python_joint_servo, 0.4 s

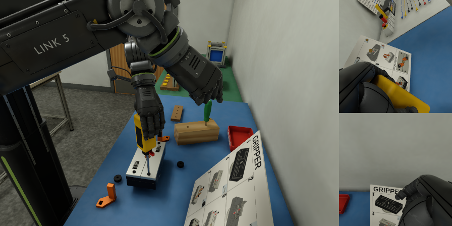R joints 80 46 -59 78 78 -69 61, 661 -230 408, 3 62 -79, 93 -30 -20, 51, tips 13 -5 104, 13 80 107, 5 37 62, -8 34 55, -18 33 50. L joints 83 -1 -90 72 75 -52 12, 526 -183 257, 1 1 -100, -45 89 1, 34, tips 25 -17 104, 16 -66 105, 4 -61 105, -10 -56 102, -23 -60 92. Torso joints 877. Base. Camera 653 -596 570, -13 85 -51, 99 16 3
right.servo_j([1.391, 0.810, -1.028, 1.355, 1.360, -1.209, 1.057])
right.gripper.move(0.051)
right.move_thumb(0.013, -0.005, 0.104)
right.move_index(0.013, 0.080, 0.107)
right.move_middle(0.005, 0.037, 0.062)
right.move_ring(-0.008, 0.034, 0.055)
right.move_little(-0.018, 0.033, 0.050)
left.servo_j([1.448, -0.015, -1.567, 1.250, 1.312, -0.912, 0.210])
left.gripper.move(0.034)
left.move_thumb(0.025, -0.017, 0.104)
left.move_index(0.016, -0.066, 0.105)
left.move_middle(0.004, -0.061, 0.105)
left.move_ring(-0.010, -0.056, 0.102)
left.move_little(-0.023, -0.060, 0.092)
torso.move(0.877)
base.move(0.000, 0.000, 0.000)

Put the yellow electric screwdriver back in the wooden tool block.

right.servo_j([1.391, 0.820, -1.027, 1.380, 1.356, -1.212, 1.073])
right.gripper.move(0.050)
right.move_index(0.013, 0.083, 0.105)
right.move_ring(-0.008, 0.033, 0.056)
right.move_little(-0.018, 0.033, 0.051)
left.servo_j([1.487, 0.001, -1.563, 1.285, 1.356, -0.925, 0.195])
left.gripper.move(0.020)
left.move_thumb(0.012, -0.049, 0.093)
left.move_index(0.018, -0.044, 0.101)
left.move_middle(0.005, -0.056, 0.103)
